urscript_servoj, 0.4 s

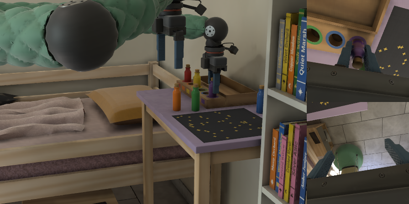R joints 101 64 -88 118 -81 98 -125, 663 -330 1016, 0 0 -100, 0 -100 0, 110. L joints 88 13 -91 66 89 -87 49, 948 -47 842, 0 0 -100, -7 -100 0, 26. Torso joints 552. Base. Camera 194 -1469 1249, 33 90 -27, 94 -35 -1
servoj([1.7571, 1.1094, -1.5279, 2.0579, -1.4056, 1.7131, -2.1798]) # right
rq_move(0) # right
servoj([1.5367, 0.2308, -1.5952, 1.1481, 1.5498, -1.5178, 0.8482]) # left
rq_move(194) # left
set_torso([0.552])
set_base([0.000, 0.000, 0.0000])

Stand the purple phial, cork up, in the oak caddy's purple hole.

servoj([1.5373, 0.2309, -1.5960, 1.1495, 1.5486, -1.5186, 0.8493]) # left
rq_move(161) # left
